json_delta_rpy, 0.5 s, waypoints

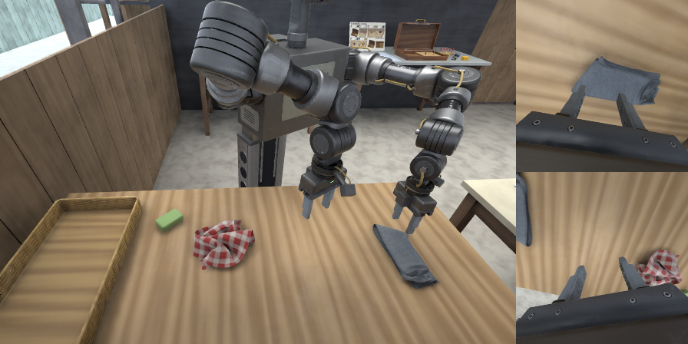R 438 -219 200, 0 0 -100, 0 -100 0, 60. L 558 59 88, 8 -6 -99, 91 -41 10, 56. Base. Camera 740 -625 683, -65 46 -61, 56 83 3

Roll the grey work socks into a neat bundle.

{"right": {"position": {"x": -0.1, "y": 0.0, "z": 0.0}}, "left": {"position": {"x": -32.3, "y": 13.2, "z": -20.3}, "rotation": {"roll": 1.1, "pitch": 0.6, "yaw": 0.0}}}
